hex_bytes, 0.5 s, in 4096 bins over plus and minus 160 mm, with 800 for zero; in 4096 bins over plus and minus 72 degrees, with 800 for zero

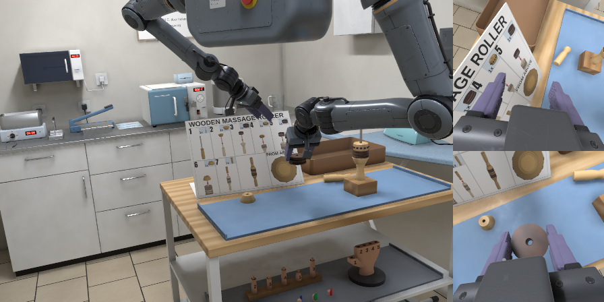R 203 349 1272, -8 74 66, 99 0 12, 54. L 121 260 1527, 62 71 34, 49 0 -87, 68. Base. Camera 536, -2 25 97, 100 6 0

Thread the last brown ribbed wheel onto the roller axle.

B1AD2C72978D80187F8738037FB7FB800800800465800800800
